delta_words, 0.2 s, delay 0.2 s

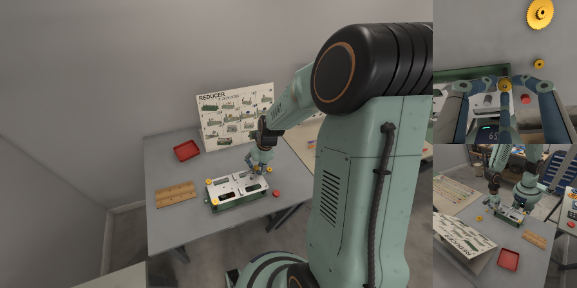R 181 629 406, -1 100 0, 95 0 -32, 30, tips 0 -23 146, 20 12 146, -20 12 146. Base. Camera 715, 0 76 65, 100 0 0

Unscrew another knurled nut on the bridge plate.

R tipnear 1 cw 53 close 9t500504500i496498500m504498500 B500500500
